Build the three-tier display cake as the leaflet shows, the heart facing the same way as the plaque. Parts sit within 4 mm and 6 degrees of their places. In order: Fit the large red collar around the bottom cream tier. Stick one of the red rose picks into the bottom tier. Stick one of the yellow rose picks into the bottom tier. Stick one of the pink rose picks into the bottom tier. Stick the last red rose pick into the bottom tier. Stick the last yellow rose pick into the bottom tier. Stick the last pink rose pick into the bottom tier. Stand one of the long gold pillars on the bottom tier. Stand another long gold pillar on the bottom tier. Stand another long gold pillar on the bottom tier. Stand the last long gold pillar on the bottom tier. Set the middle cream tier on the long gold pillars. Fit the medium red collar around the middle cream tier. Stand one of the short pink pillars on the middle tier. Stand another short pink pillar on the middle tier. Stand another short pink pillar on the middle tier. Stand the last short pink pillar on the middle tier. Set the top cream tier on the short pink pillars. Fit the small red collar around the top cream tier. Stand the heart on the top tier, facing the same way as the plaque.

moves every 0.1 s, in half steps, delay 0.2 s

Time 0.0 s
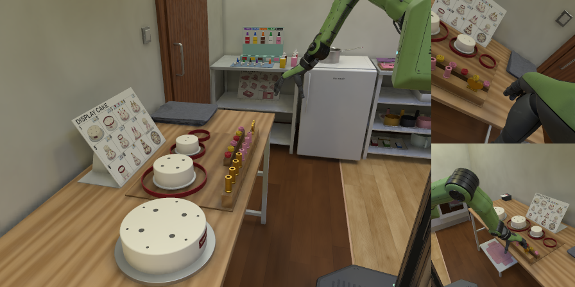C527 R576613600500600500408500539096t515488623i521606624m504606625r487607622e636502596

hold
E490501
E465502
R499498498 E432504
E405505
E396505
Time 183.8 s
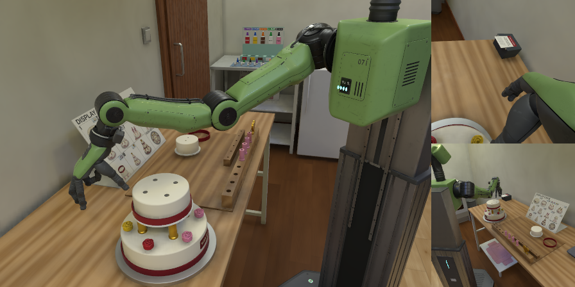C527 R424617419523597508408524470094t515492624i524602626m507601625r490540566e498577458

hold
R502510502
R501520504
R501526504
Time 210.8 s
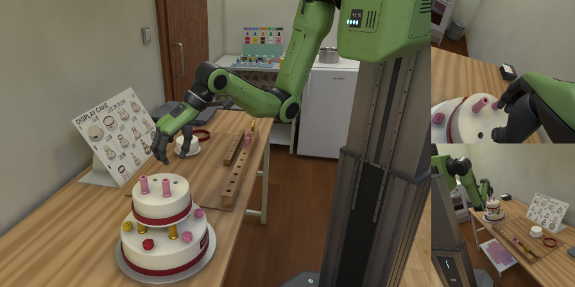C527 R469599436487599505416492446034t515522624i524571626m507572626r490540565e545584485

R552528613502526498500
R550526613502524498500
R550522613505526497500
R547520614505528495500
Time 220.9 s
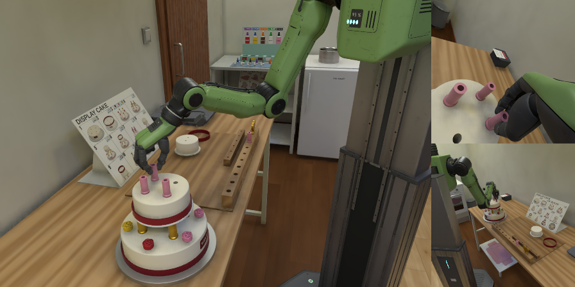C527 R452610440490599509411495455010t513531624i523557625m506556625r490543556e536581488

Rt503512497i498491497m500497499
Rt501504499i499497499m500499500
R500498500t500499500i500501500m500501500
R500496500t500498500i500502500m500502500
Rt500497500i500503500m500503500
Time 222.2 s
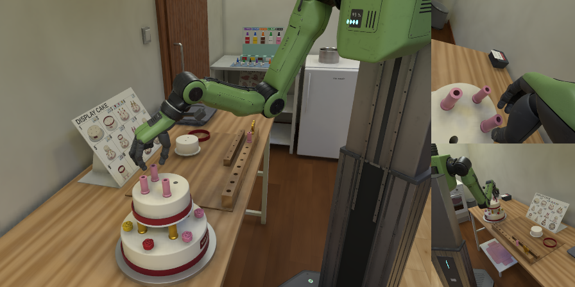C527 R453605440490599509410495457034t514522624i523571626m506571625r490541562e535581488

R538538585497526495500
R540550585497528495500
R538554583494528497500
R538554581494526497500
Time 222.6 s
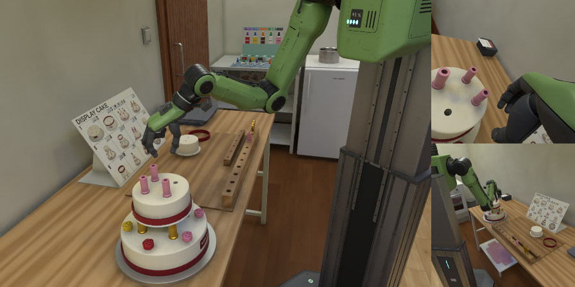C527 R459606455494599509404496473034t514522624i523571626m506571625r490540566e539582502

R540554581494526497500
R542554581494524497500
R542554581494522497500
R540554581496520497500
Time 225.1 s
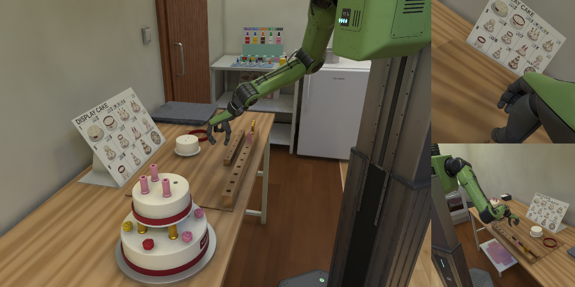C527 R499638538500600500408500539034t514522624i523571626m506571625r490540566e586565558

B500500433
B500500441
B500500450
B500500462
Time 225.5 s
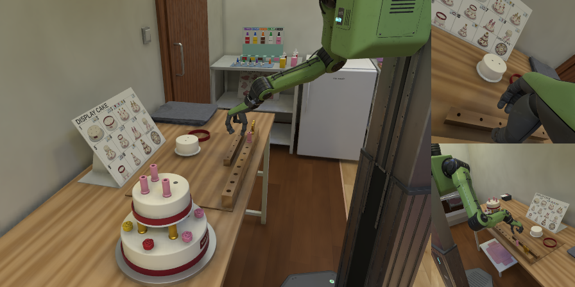C527 R517638559500600500419500558034t514522624i523571626m506571625r490540566e607565560

R497498499 B500500475
B500500489
R496500497
hold
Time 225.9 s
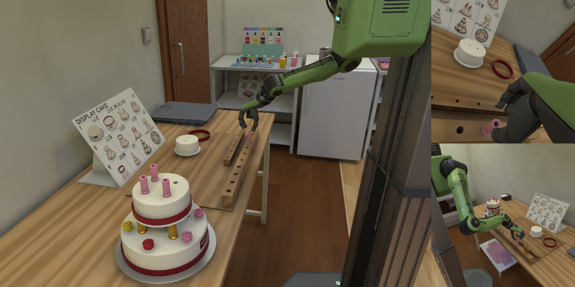C527 R530637569500600500426500567034t514522624i523571626m506571625r490540566e618565560

R499500498
hold
hold
R501512502500496500500t501503500i500496500m501498500
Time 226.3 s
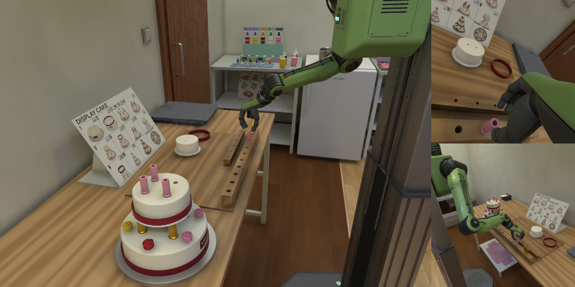C527 R529637569501600500426500568034t514522624i523571626m506571625r490540566e618565560

R501526502500492500500t501506500i500494500m501495500
R501534502500490500500i500494500
R500532500501490502500t500505500i500494500m500495500
R500526500500492500500t500504500i500494500m500495500
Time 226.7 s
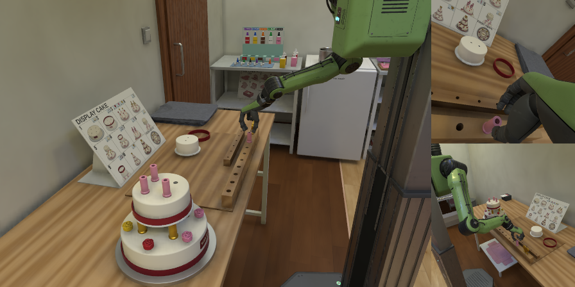C527 R530641570501600500424500565026t515526624i523567626m507568625r490540566e618566558

R500520500500496500500t500504500i500494500m500495500
R500512500t500504500i500494500m500495500
Rt500505500i500494500m500495500
Rt500499500i500499499m500495500
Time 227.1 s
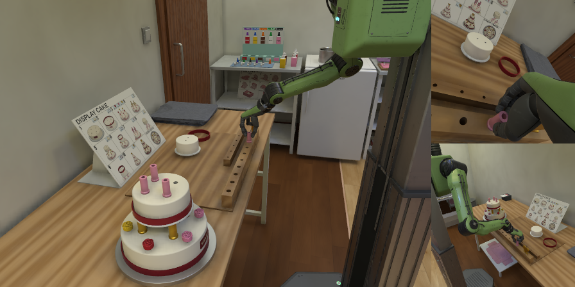C527 R530646570500600500421500561015t515531625i524560626m507562625r490540566e618569556

Rt500504498i499496498m499499499
Rt501511497i499494498m499497498r500500498
Rt501517495i499492498m499496497r500500497
Rt501513497i499494498m500496498
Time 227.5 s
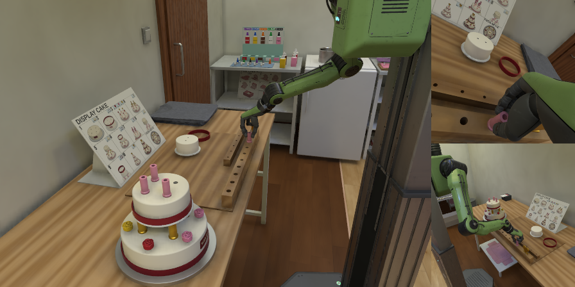C527 R530646570500600500421500561013t515530624i524558625m506559625r490540566e617569555

Ri498493497r500500497
Rm500495498r500500497
R501500502
Rt502512496r500500497
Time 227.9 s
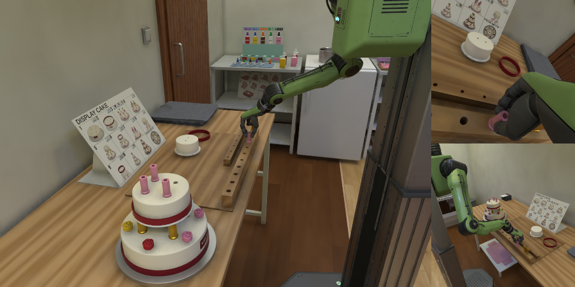C527 R530646570500600500421500561011t515532624i524558626m506559625r490541562e617569555

Rt502513496
Ri499492498r500501497
hold
R500490500500502500500t501513496m500494498r500501498
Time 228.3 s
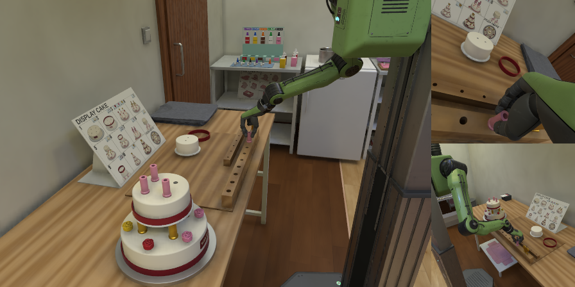C527 R530646570500600500421500561011t515533624i524558626m506559625r490541559e617569556

R500474500500506500500t501514496i498491497r500501499
R498456501500512500500m500494497r500501499
R497446499500516500500r500501499
R488436490500518500500t502515495
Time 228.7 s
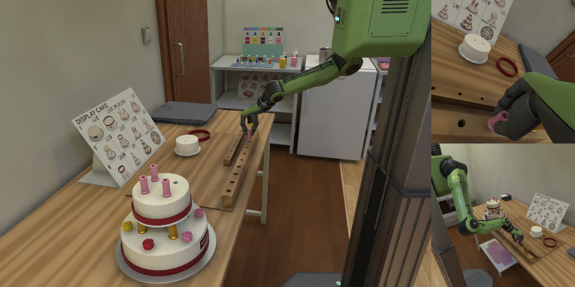C527 R530643570500600500423500564011t515533624i524557626m506559625r490542556e618568557

R471424479501520502500
R453418470503516501500t502516495
R440424464502510499500
R432432461
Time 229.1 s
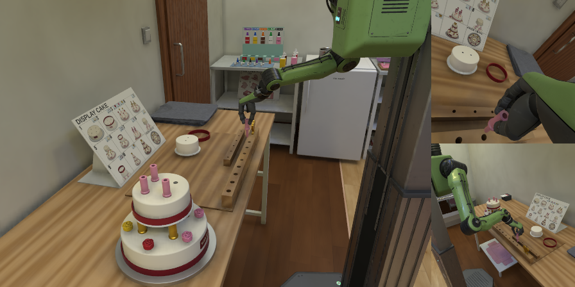C527 R526628567499600500432499574011t515533624i524557626m506559625r490543556e616565561

R428436461500498500500
R426436462500494500500
R426436462499490498500
R429440463500486500500
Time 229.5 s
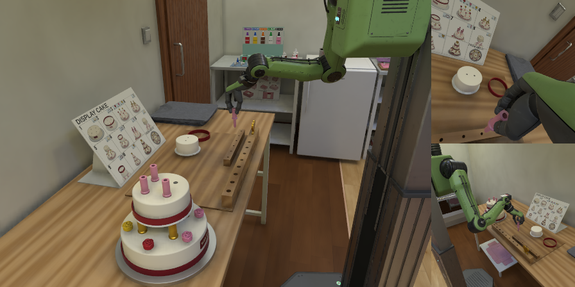C527 R511613559499600501433499575011t515533624i524557626m506559625r490543556e603573555

R434444465500486500500
R444454471500486500500
R456464476500488500500
R474476484500492500500
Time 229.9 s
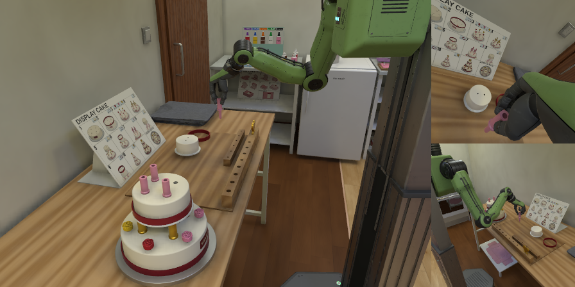C527 R496601552500600500427500568011t515533624i524557626m506559625r490543556e585579547

R489488492
Ri498490496
hold
hold
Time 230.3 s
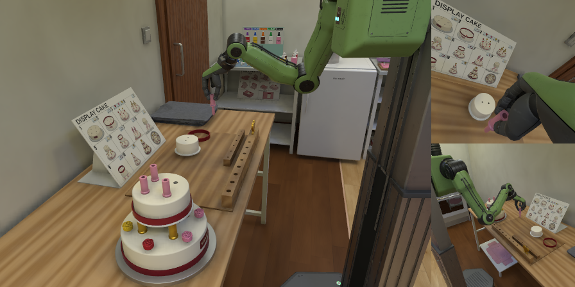C527 R491596549500600500423500564010t515533624i524557626m506559625r490543556e577579543

B500500502
B500500510
B500500521
R499500498 B500500533
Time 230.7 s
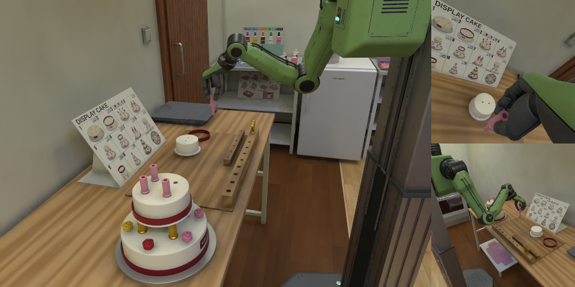C527 R491597549500600500423500564010t515533624i525557626m507559625r490543556e577579543

R498500496500500500500 B500500543
B500500552
R497500499 B500500560
B500500567
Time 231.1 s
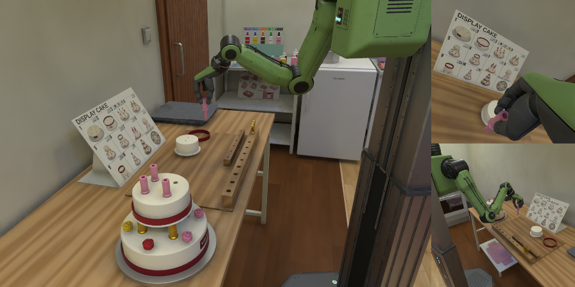C527 R483597536500600500417500556010t515533624i525557626m507559625r490543556e570579540

R499500498t503516495 B500500572
B500500576
B500500580
B500500581
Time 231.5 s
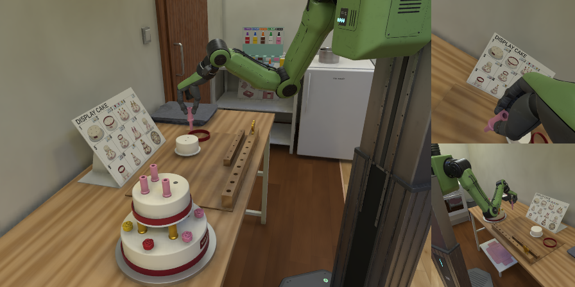C527 R471597509500600500407500538010t515533624i525557626m507559625r490543556e557579531

B500500580
B500500578
B499500578
B499500573
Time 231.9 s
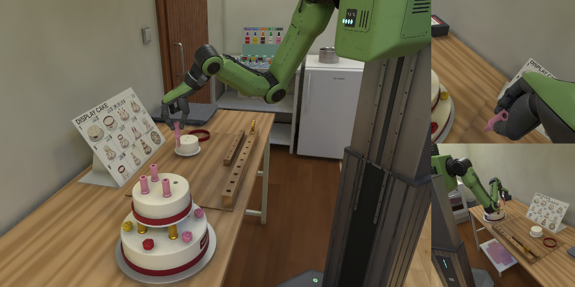C527 R464597476500600500401500515010t515533624i525557626m507559625r490543556e543579517

B500500564
B500500554
B501500544
R499500502 B501500535
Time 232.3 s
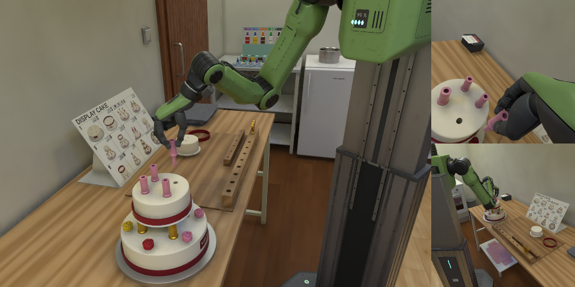C527 R466597447500600500400500494010t515533624i525557626m507559625r490543556e533579503

B501500526
B501500515
R501500503
R501500503
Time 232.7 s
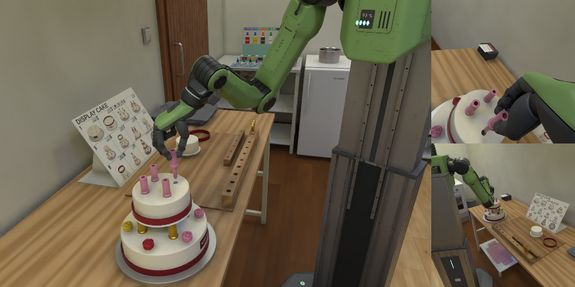C527 R468597433500600500401500485010t515533624i525557626m507559625r490543556e529579494

hold
hold
hold
hold
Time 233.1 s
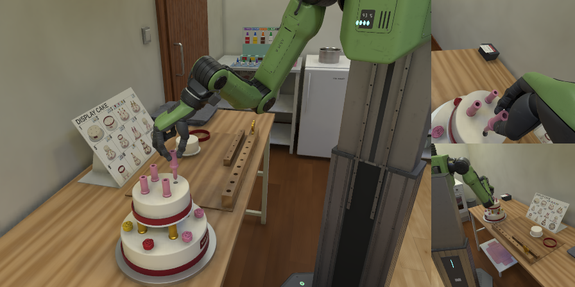C527 R468597433500600500401500484010t515533624i525557626m507559625r490543556e529579494

hold
hold
R499502508497504501500
R499506514495508502500
R499510514495508502500
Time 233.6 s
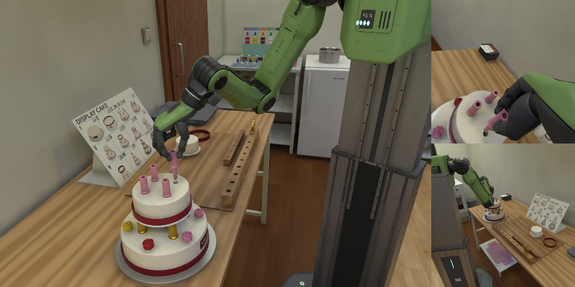C527 R468597433500600500401500484010t515533624i525557626m507559625r490543556e529579494

R498510510
R499508504500502500500
hold
Rt503516495i497489496
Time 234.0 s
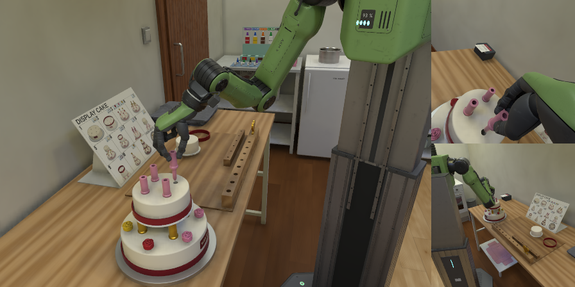C527 R467599435498600497401498489010t515533624i525557626m507559625r490543556e530579498

hold
hold
R502504501
R502512501500498500500
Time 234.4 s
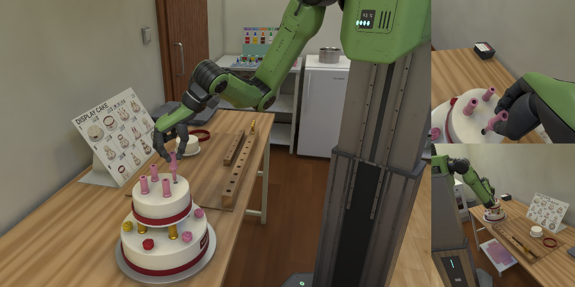C527 R467599435499600497401498490010t516533624i524557626m507559625r490543556e530579498

R503518499500496500500
R503518499
R502520501500496500500
R502522501500496500500
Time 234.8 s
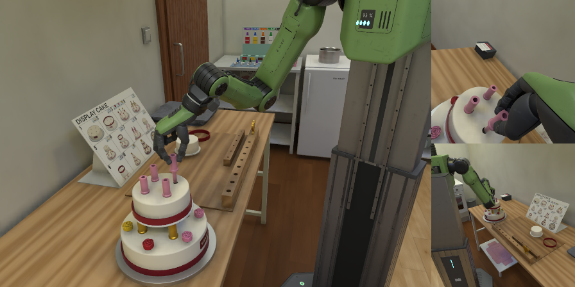C527 R467601436499600497401498488010t516533624i524557626m507559625r490543556e531579498

R500522500500496500500
R500520500499496502500
R500520500
R501518498500498500500
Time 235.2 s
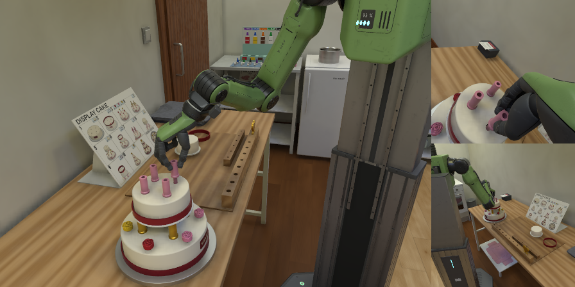C527 R467606436499600497401498486010t516533624i524557626m507559625r490543556e533580499

R503514499500498500500
R500512500500498500500
hold
hold
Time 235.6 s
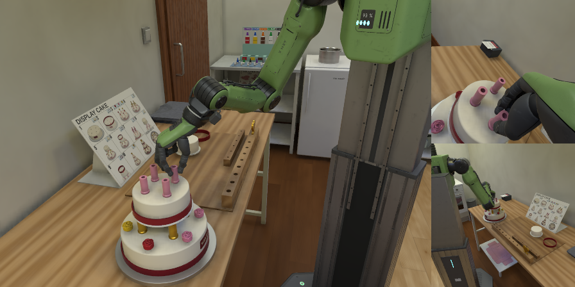C527 R467610435499600497401498483010t516533624i524557626m507559625r490543556e534580500

R503500499
hold
hold
hold
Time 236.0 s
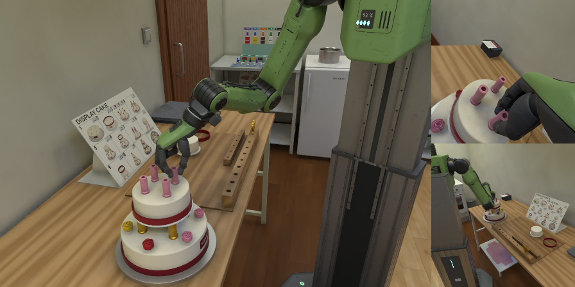C527 R467611436499600497401498483010t516533624i524557626m507559625r490543556e534580500

R500500500t501508498i498494498m500498499
R500498500t499500500i500499500m500499500
Rt500498500i500501500m500501500
R500496500t500498500i500503500m500503500
Rt501497500i500504500m500504500
Rt500493500i500511500m500509500r500499502
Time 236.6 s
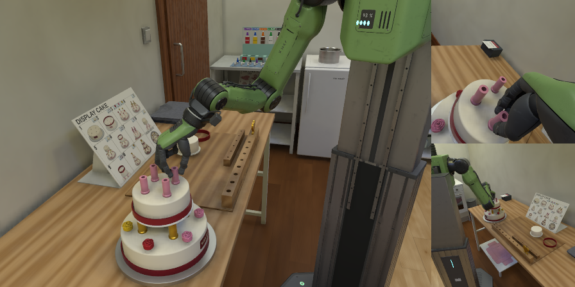C527 R467610436499600497401498483014t515530625i524558626m507560625r490543556e534580500

R501496498t500492499i500512499m500509500r500499505
R501492498t500495499i500509499r500499506
R500474500500504500500t500498500r500499506
R496452500500508500500i500501500r500499505
